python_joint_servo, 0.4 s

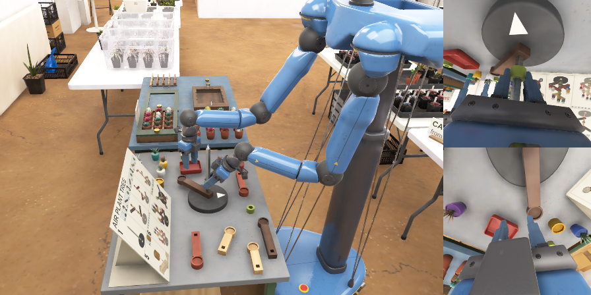R joints -8 28 72 1 -100 -124, 595 -138 101, -1 1 -100, 74 68 0, 42. L joints -28 1 99 -6 -61 9, 536 -2 93, 59 -21 -78, 34 94 0, 30. Torso joints 705. Base. Camera 687 1136 989, -15 -83 -53, -99 16 2
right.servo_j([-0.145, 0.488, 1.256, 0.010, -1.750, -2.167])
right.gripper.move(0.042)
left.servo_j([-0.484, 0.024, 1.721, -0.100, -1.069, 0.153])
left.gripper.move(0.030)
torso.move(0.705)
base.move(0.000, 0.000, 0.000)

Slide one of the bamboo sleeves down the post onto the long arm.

left.servo_j([-0.485, 0.021, 1.637, -0.106, -0.982, 0.165])
left.gripper.move(0.020)
